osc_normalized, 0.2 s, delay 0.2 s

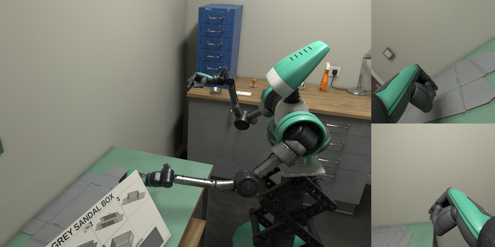R 540 -189 400, 68 54 -50, 74 -50 46, 0, tips 21 44 81, 17 48 125, 6 43 74, -10 40 67, -22 39 60. L 785 272 73, 60 -6 -80, -79 9 -61, 0, tips 21 -44 80, 18 -48 125, 6 -43 75, -10 -41 67, -22 -39 60. Base. Camera 438 1374 926, 7 -90 -43, -100 -8 2

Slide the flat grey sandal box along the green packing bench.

[0.072, 0.032, -0.365, -0.284, -0.038, 0.202, 1.00, 0.000, 0.000, 0.000, 0.000, 0.000, 0.000, 0.000, 0.000, 0.000, 0.000, 0.000, 0.000, 0.000, 0.000, 0.000, 0.000, 0.000, 0.000, 0.000, 0.000, 0.000, 1.00, 0.000, 0.000, 0.000, 0.000, 0.000, 0.000, 0.000, 0.000, 0.000, 0.000, 0.000, 0.000, 0.000, 0.000, 0.000, 0.000, 0.000, 0.000]
